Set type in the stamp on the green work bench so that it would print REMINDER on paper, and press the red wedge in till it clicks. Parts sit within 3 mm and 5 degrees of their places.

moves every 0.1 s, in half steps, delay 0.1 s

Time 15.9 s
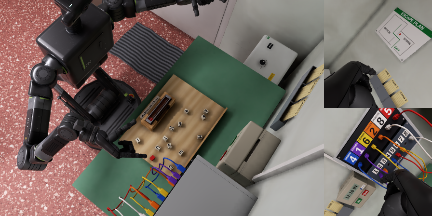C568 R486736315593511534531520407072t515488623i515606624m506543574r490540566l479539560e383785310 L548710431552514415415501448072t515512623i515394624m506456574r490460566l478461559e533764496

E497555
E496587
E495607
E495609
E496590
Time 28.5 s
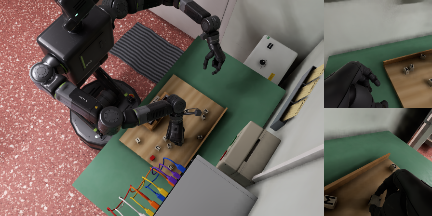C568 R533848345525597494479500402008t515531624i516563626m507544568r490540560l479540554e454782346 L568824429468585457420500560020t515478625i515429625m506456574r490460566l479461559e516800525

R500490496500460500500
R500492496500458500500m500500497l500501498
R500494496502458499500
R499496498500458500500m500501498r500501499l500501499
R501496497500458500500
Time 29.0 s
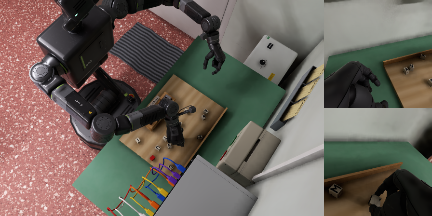C568 R534846344526597503512500401008t515531624i516563626m507544564r490541557l478541551e448779337 L568824429468585457420500560020t515478625i515429625m506456574r490460566l479461559e516800525

R501496497500458500500
R500498496502458499500r499501499
R500498496502458499500
R500498496500458500500
R501498497499458498500
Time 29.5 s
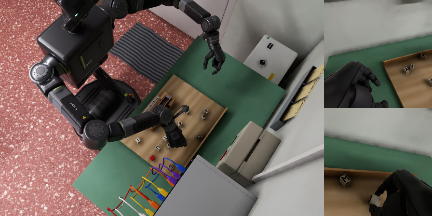C568 R534846344523597512545500411008t515531624i516563626m507545563r490542556l478542551e441777330 L568824429468585457420500560020t515478625i515429625m506456574r490460566l479461559e516800525

R501500497499458498500
R501500497502460499500
R500500496502460499500
R501500497502458499500
R501504497500460500500
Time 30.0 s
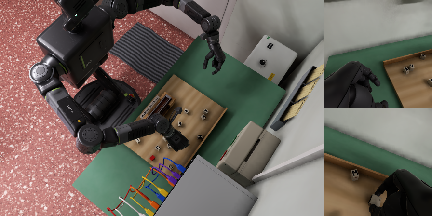C568 R535846344518596519572500431008t515531624i516563626m507545563r490543556l478542551e436777326 L568824429468585457420500560020t515478625i515429625m506456574r490460566l479461559e516800525

R502504499500464500500
R501506497500472500500
R499508498500480500500
R499510498500490500500
R497506499
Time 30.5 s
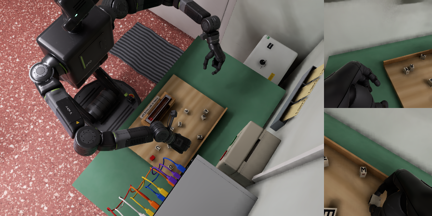C568 R535849344512597523588500453008t515531624i516563626m507545563r490543556l478542551e434778324 L568824429468585457420500560020t515478625i515429625m506456574r490460566l479461559e516800525

R497504499500498500500t501508498i501491497
Rt500503499i500497499
R497500499498500501500t500499500i500501500
Rt500499500i500501500
Rt500498500i500502500
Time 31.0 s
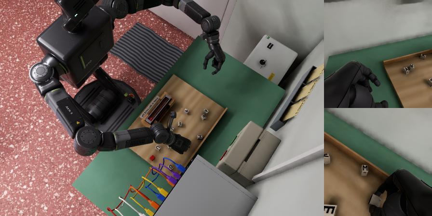C568 R535850343511597523589500455010t515530624i515564626m507545563r490543556l478542551e434778324 L568824429468585457420500560020t515478625i515429625m506456574r490460566l479461559e516800525

Rt500498500i500502500
R497494499t500495500i500506500m500499502r500499502l500499501
R498488501497500499500t500495500m500499506r501497503
R498482501492500503500r500499506l501498505
R500480504482500509500m500500506r500499504l501499503
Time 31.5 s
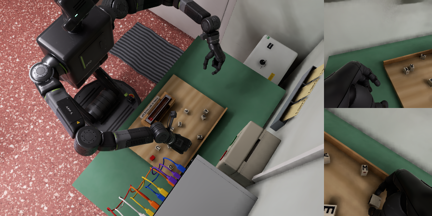C568 R535849343511597522589500454018t515524624i515570626m507544567r490540558l478541552e435777325 L568824429468585457420500560020t515478625i515429625m506456574r490460566l479461559e516800525

R503482508473498513500m499500506l501499506
R502484511466498517500r500500502
R503488508463500519500r500500502
R503490508461502520500m500500501r500500502l500500502
R503492508460500519500m500500501r500500502
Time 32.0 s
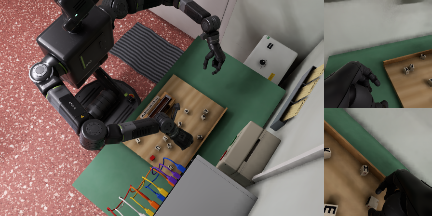C568 R535846344500600501589500455019t515523624i516571626m506544573r490540563l479539558e442772330 L568824429468585457420500560020t515478625i515429625m506456574r490460566l479461559e516800525

R502492511460500519500r500500502
R501494509463500519500r500500502
R502494511461500521500
R503496508461500521500e542510561
R501498509461500521500e537528557
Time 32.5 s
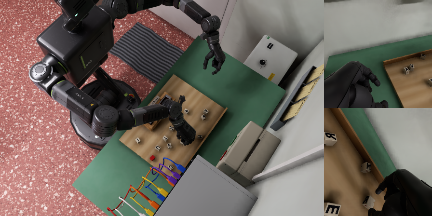C568 R536845345484594470589500454019t515523624i516571626m506544574r490540566l479539560e453768343 L568824429468585457420500560020t515478625i515429625m506456574r490460566l479461559e516800525

R501500509463500519500e531544551
R501500509461500518500e528552554
R503500508461500518500e525552558
R502498506466500517500e521548555
R499500506472500516500e517544549
